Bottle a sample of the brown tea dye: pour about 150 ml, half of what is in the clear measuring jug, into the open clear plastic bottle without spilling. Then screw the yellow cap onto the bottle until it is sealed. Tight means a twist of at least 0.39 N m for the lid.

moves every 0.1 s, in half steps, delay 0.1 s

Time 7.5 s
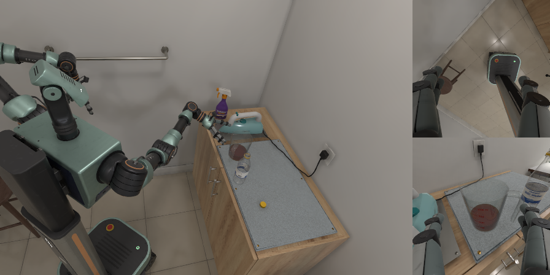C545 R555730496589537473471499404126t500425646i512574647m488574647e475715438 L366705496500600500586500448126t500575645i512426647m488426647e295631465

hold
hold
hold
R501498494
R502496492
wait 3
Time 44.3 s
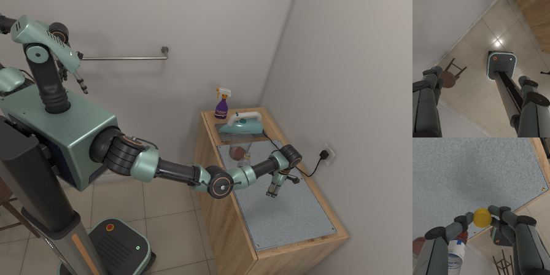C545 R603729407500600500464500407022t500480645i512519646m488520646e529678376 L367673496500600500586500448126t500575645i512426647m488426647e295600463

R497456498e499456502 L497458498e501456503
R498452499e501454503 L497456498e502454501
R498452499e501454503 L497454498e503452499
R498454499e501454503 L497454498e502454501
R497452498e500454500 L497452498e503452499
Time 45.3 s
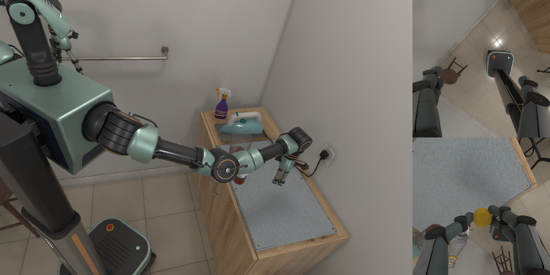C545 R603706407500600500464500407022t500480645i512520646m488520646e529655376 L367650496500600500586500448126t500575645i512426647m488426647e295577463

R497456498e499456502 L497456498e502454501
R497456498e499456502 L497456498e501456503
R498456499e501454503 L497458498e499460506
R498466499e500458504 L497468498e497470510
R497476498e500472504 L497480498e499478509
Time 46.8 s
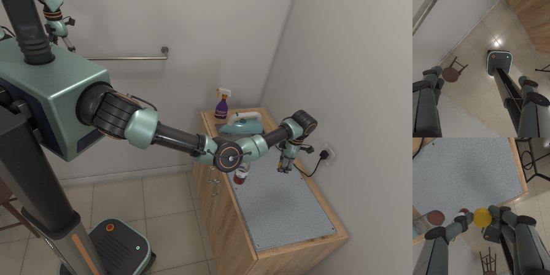C545 R601688411503600500489500401022t500480645i512520646m488520646e529641375 L367637496500600500586500448126t500575645i512426647m488426647e295564465

R469492556497414498500 L497500498
R465500554497410501500
R467504548497412501500
R465508542497412501500
R465510539498412503500
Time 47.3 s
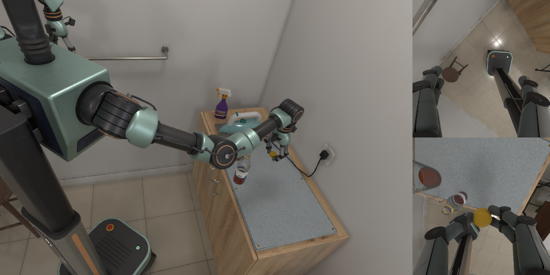C545 R594688425504600500562497422022t500480645i512520646m488520646e526645381 L367638496500600500586500448126t500575645i512426647m488426647e295564465

R463514538498410503500
R461516542498408503500 L497498498
R457520540498410503500
R456524539500410504500
R454526533501418503500
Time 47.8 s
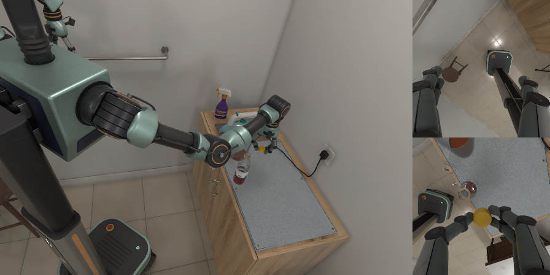C545 R584693436501600500600499490022t500480645i512520646m488520646e522650387 L367638496500600500586500448126t500575645i512426647m488426647e295564465

R455528529501428503500
R462524524500444500500
R473522514500462500500
R484512507502480501500
hold
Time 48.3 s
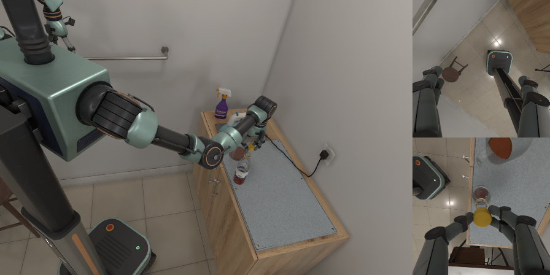C545 R575700442500600500591500541022t500480645i512520646m488520646e517656389 L367638496500600500586500448126t500575645i512426647m488426647e295564465

R498498499500500500500
R499498497
hold
hold
hold
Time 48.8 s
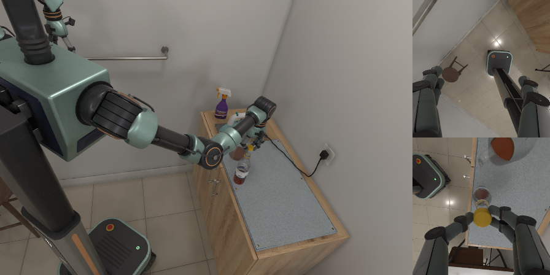C545 R575700442500600500591500542022t500480645i512520646m488520646e517656389 L367638496500600500586500448126t500575645i512426647m488426647e295564465

hold
R500498496
hold
hold
hold
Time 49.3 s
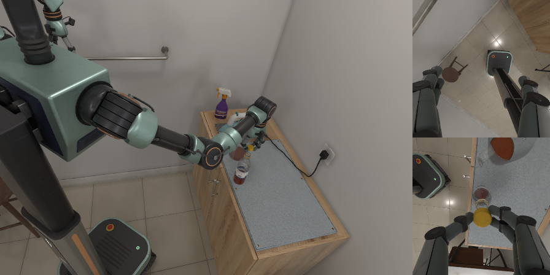C545 R575700442500600500591500542022t500480645i512520646m488520646e517656389 L367638496500600500586500448126t500575645i512426647m488426647e295564465

R497510498t500518493i500485495m500485494
R497524498t500527487i500478491m500477490
R497532498t500528486i500477491m500477490
R498532499t500528486
R498526499
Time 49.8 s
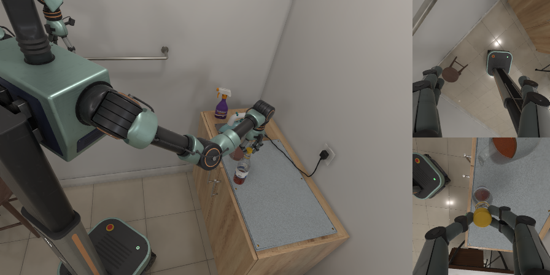C545 R575705442500600500591500542021t500481644i512519646m488519646e516657389 L367638496500600500586500448126t500575645i512426647m488426647e295564465

R499518497
R499508497
hold
hold
hold
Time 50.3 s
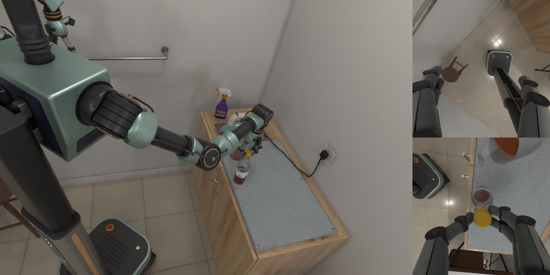C545 R575709442500600500591500542021t500481644i512519646m488519646e516658389 L367638496500600500586500448126t500575645i512426647m488426647e295564465

R498500499
R498504499
R498508499
R499510497
R498512496500518500500
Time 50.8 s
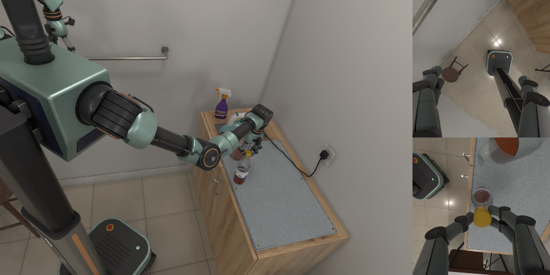C545 R575710442500600500591500542021t500481644i512519646m488519645e515658389 L366637496500600500586500448126t500575645i512426647m488426647e295564465

R498510499500548500500
R500504500500572500500t500526487i500475489m500482493
R498504499500582500500
R498506499499586502500
R498508499499584502500
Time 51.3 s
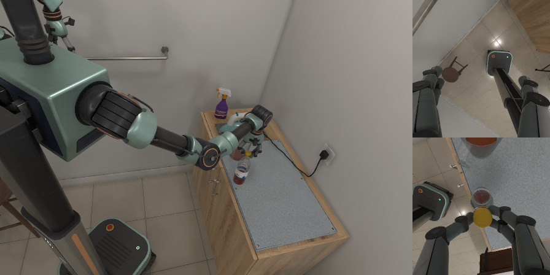C545 R575711442501600500600499492018t500482644i512519646m488516645e515658389 L366638496500600500586500448126t500575645i512426647m488426647e295564465

R500510500500584500500
R500510500500586500500
R498510499500584500500
R499510497499584502500
R501510498499584502500
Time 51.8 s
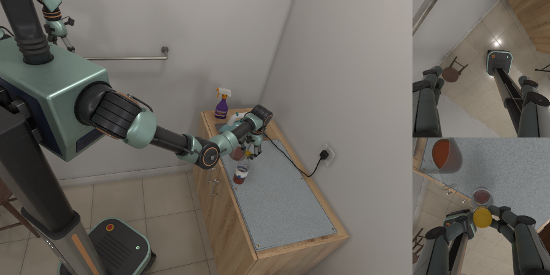C545 R575711443501600500568500427018t500482644i512519646m488516645e515658390 L366638496500600500586500448126t500575645i512426647m488426647e295564465

R501510498499584502500
R501510498500586500500
R500512496500586500500
R500512496500584500500
R500510496499584502500
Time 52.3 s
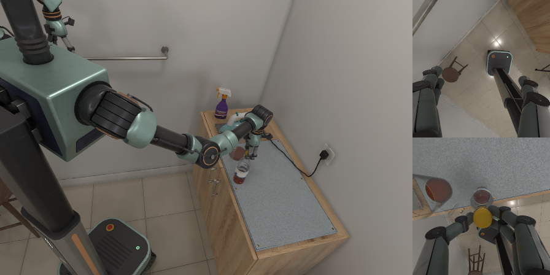C545 R575711443501600501494501400018t500482644i512519646m488516645e515658391 L366638496500600500586500448126t500575645i512426647m488426647e295564465

R500510496499586502500
R500512496499586502500
R500512496500586500500
R500512496500584500500
R500512496499586502500
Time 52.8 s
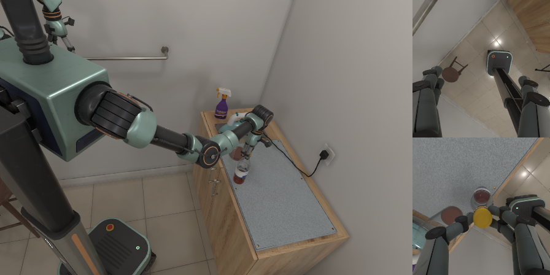C545 R576711443501600501433501425018t500482644i512519646m488516645e515657391 L366638496500600500586500448126t500575645i512426647m488426647e295564465

R500512496499586502500
R499512495499586502500
R499512495500586500500
R500512493499584502500
R500512493499584502500
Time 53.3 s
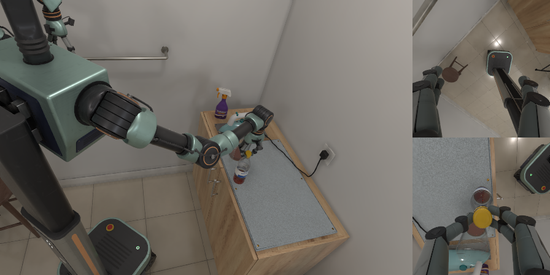C545 R576711443501600501400501490018t500482644i512519646m488516645e516657391 L366638496500600500586500448126t500575645i512426647m488426647e295564465

R499512495499584502500
R499512495500584500500
R499512495499584502500
R497512493499586502500
R496510495499584502500
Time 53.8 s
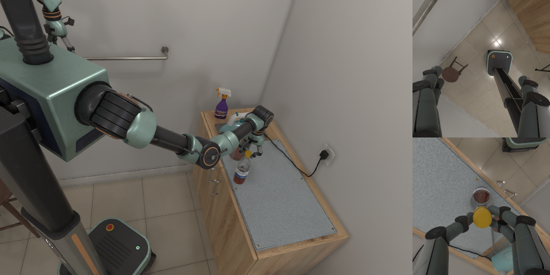C545 R576711442500600501420500560018t500482644i512519646m488516645e516657390 L366638496500600500586500448126t500575645i512426647m488426647e295564465

R499510495499584502500
R499512495499578502500
R499512495499548502500
R498510496
Ri500475489m500482494
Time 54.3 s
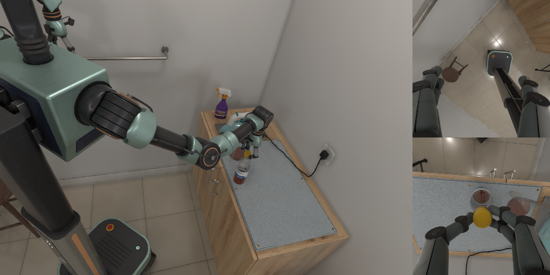C545 R576711442500600501465499594018t500482644i512519646m488516645e516658390 L366638496500600500586500448126t500575645i512426647m488426647e295564465

R499512497500502500500
hold
hold
R499500497
Rt500520491i500481492m500486495
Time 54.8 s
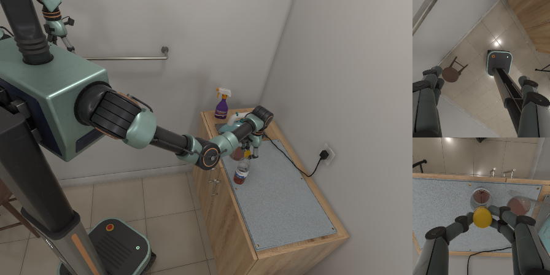C545 R576711442501600501466499594019t500482644i512519646m488516645e516658389 L366638496500600500586500448126t500575645i512426647m488426647e295564465

Rt500507498i500493498m500495499
Rt500499500i500501500m500501500
Rt500498500i500502500m500502500
Rt500497500i500503500m500503500
R498500496t500496500i500503500m500504500
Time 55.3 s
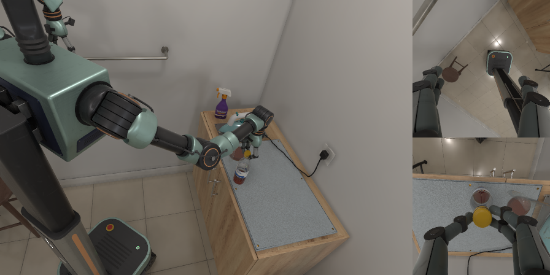C545 R576711442500600501466499594023t500479644i512522646m488518646e516658389 L366637496500600500586500448126t500575645i512426647m488426647e295564465

Rt500488500i500511500m500514500
R499498497t500490501i500510500m500513501
Ri500507500m500510501
Ri500503500
hold
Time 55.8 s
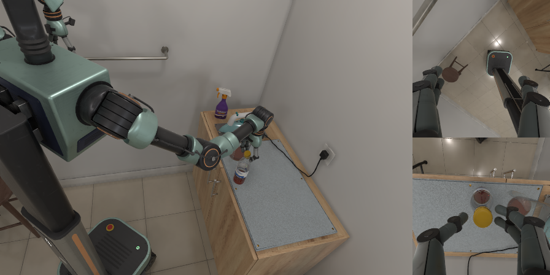C545 R576711442500600501466500594046t500468645i512531647m488531647e515658389 L367637496500600500586500448126t500575645i512426647m488426647e295564465

Rt500499500
hold
hold
R499496497498478499500
R498492499497450501500
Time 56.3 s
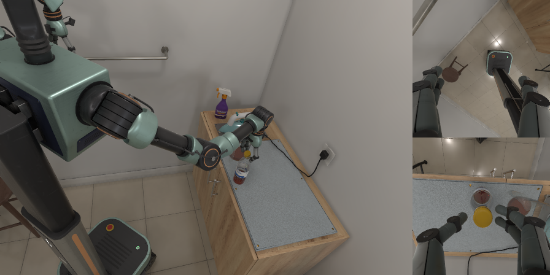C545 R576711442500600500466500594047t500467645i512532647m488532647e515658389 L367637496500600500586500448126t500575645i512426647m488426647e295564465

R500490500499422502500
R500488500500404500500
R500488500500394500500
R500488500500390500500
R500488500502390501500
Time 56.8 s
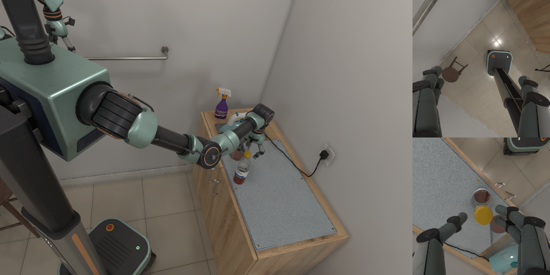C545 R576709442500600499409500542047t500467645i512532647m488532647e516657390 L367637496500600500586500448126t500575645i512426647m488426647e295564465

R500488500502386501500
R498488499500386500500
R498488499500388500500
R497490501500390500500
R497492501502388501500
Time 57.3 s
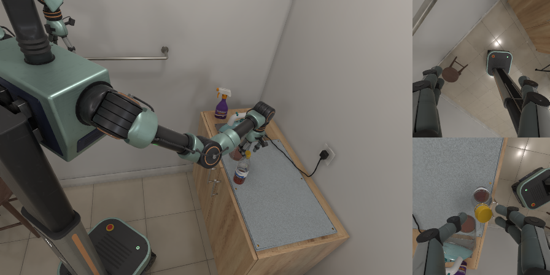C545 R576706443500600499415500447047t500467645i512532647m488532647e516657390 L367637496500600500586500448126t500575645i512426647m488426647e295564465

R497496501502386501500
R497498498500388500500
R497498498500388500500
R497498498500386500500
R497498498499390502500
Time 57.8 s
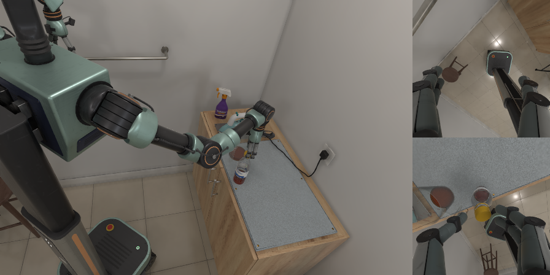C545 R576706443500600499500499400047t500467645i512532647m488532647e516657390 L367637496500600500586500448126t500575645i512426647m488426647e295564465

R495498497499390502500
R495498497502390501500
R498498496502388501500
R499498495502388501500
R498498496502388501500
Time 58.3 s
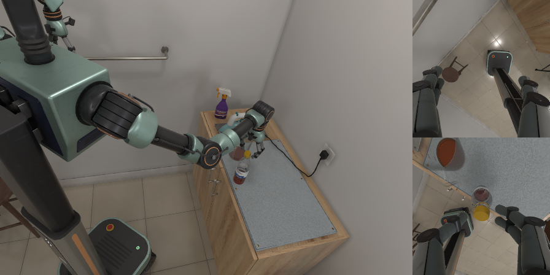C545 R575706443500600499584500445047t500467645i512532647m488532647e516657390 L367637496500600500586500448126t500575645i512426647m488426647e295564465

R498498496500390500500
R499498497500392500500
R499498497500410500500
R499498497502434501500
R499498497500464500500
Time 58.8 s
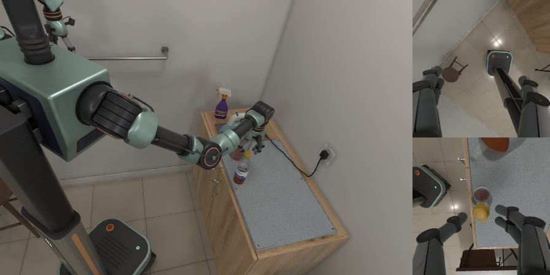C545 R575706442500600499595500530047t500467645i512532647m488532647e516657390 L367638496500600500586500448126t500575645i512426647m488426647e295564465

hold
R497498498500498500500
hold
hold
R498500496502500489500
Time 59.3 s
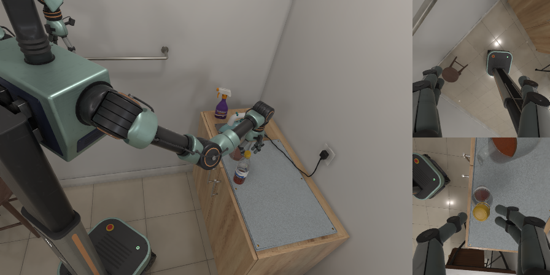C545 R575706442500600499591500540047t500467645i512532647m488532647e516657389 L367637496500600500586500448126t500575645i512426647m488426647e295564465

R495504497505500480500
R493508496507500474500
R493506496508500472500
R493506496508500472500
R492508498508500472500
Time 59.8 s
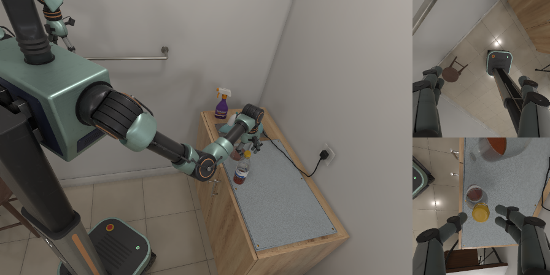C545 R574708442520598504589480540047t500467645i512532647m488532647e512664382 L367637496500600500586500448126t500575645i512426647m488426647e295564465

R492508498507500474500
R494506494507500476500
R497502493507500485500
hold
hold
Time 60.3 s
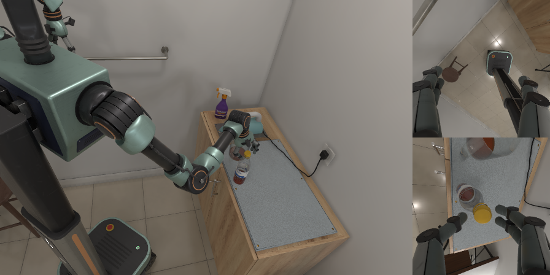C545 R574709441538592509584462538047t500467645i512532647m488532647e507670372 L367638496500600500586500448126t500575645i512426647m488426647e295564465

R500498500t500504500i500496500m500496500
Rt500505500i500495500m500495500
Rt500505500m500495500
Rt500505500i500495500m500495500
Rt500505500i500495500m500495500
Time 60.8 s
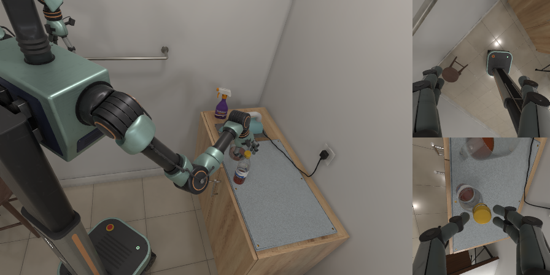C545 R574709441537592509584462538038t500472645i512528647m488527647e507670372 L367638496500600500586500448126t500575645i512426647m488426647e295564465

Rt500505500i500495500m500495500
Rt500505500i500495500m500495500
Rt500505500i500495500m500495500
Rt500505500i500495500m500495500
Rt500499500i500500499m500495500
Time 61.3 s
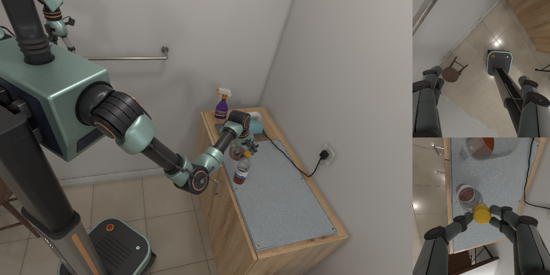C545 R574709441537592509584462538026t500478646i512522647m488521647e507670372 L367638496500600500586500448126t500575645i512426647m488426647e295564465

Rt500501500i500498500m500499500
Rt500512496i500490497m500491497
Rt500524490i500482494m500484494
hold
Ri500482494m500484494
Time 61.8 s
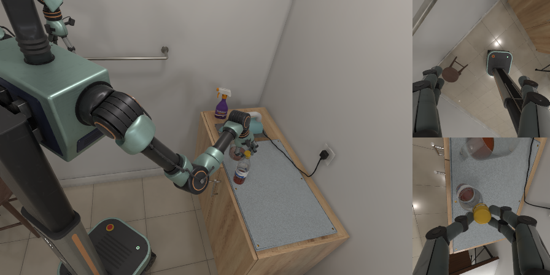C545 R574709441537592509584462538021t500481645i512521647m488518647e507670372 L367638496500600500586500448126t500575645i512426647m488426647e295564465

Ri500481493
hold
hold
hold
R500496500498500503500
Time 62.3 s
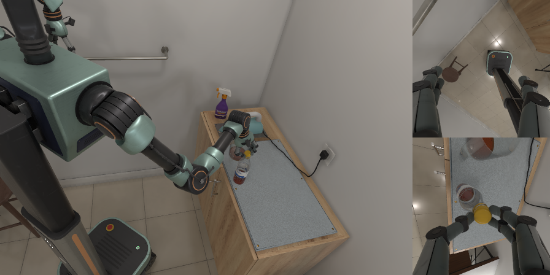C545 R574709441537592509584462538021t500481645i512521647m488518646e507670372 L367638496500600500586500448126t500575645i512426647m488426647e295564465

R499492502495500509500
R502490501495500516500
R503488499495500520500
R507486497495500525500
R505486499493500526500
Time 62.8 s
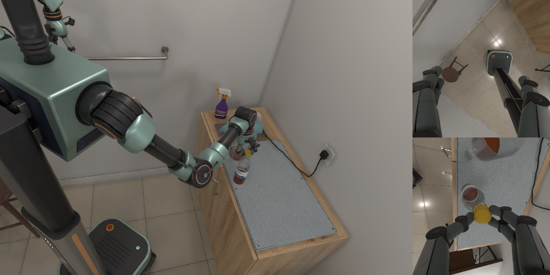C545 R574707442526596505588474540021t500481645i512521647m488518646e509667377 L367638496500600500586500448126t500575645i512426647m488426647e295564465

R507486497493500526500
R504488498496500526500
R504488498496500523500
R503490499495500520500
R501492498497500512500
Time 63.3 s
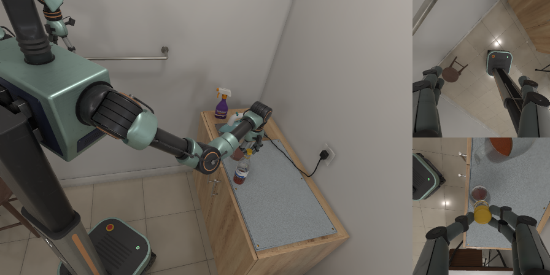C545 R575705442503600501591497540021t500481645i512521647m488518646e515659386 L367637496500600500586500448126t500575645i512426647m488426647e295564465

hold
hold
hold
R498500499
R498506499
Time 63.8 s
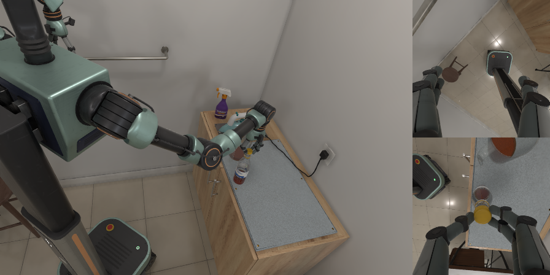C545 R575704441500600500591500540021t500481645i512521647m488518646e517657388 L367637496500600500586500448126t500575645i512426647m488426647e295564465

R497510498
R497510498
R497508498
R499508497
R499508497
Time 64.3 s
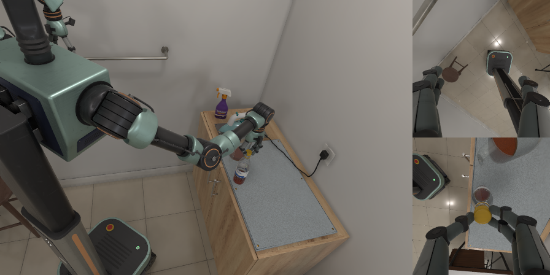C545 R575707442500600500591500540021t500481645i512521647m488518646e516658389 L367638496500600500586500448126t500575645i512426647m488426647e295564465

R498506499
R498506499
R499506497
R499506497
hold
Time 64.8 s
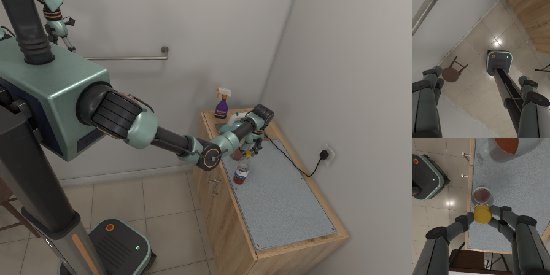C545 R575709442500600500591500540021t500481645i512521647m488518646e516658389 L367638496500600500586500448126t500575645i512426647m488426647e295564465

Rt500521491i500481493m500483493
Rt500523490i500479492m500482493
hold
Rt500515494i500486496m500488496
Rt500504499i500497499m500497499
